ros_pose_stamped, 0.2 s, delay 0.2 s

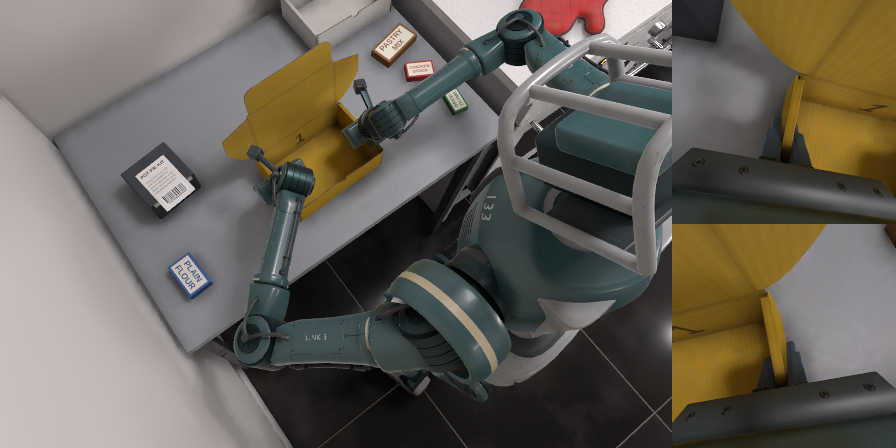R 499 -47 25, 48 -4 -88, -7 -100 1, 9. L 515 183 37, 48 -3 -88, -6 -100 0, 9. Base. Camera 62 410 1121, 25 -23 -94, -67 -74 1
right_pose: {position: {x: 0.4989, y: -0.0466, z: 0.0248}, orientation: {x: 0.968, y: -0.031, z: 0.249, w: 0.011}}
right_gripper: {position: 0.0089}
left_pose: {position: {x: 0.5149, y: 0.1828, z: 0.0368}, orientation: {x: 0.968, y: -0.030, z: 0.247, w: 0.006}}
left_gripper: {position: 0.0087}
base: {forward: 0.0000, left: 0.0000, turn_left: 0.000}

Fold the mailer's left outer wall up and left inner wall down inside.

right_pose: {position: {x: 0.4990, y: -0.0467, z: 0.0098}, orientation: {x: 0.969, y: -0.030, z: 0.245, w: 0.011}}
right_gripper: {position: 0.0000}
left_pose: {position: {x: 0.5184, y: 0.1842, z: 0.0127}, orientation: {x: 0.970, y: -0.031, z: 0.239, w: 0.002}}
left_gripper: {position: 0.0058}
base: {forward: -0.0001, left: -0.0001, turn_left: 0.000}
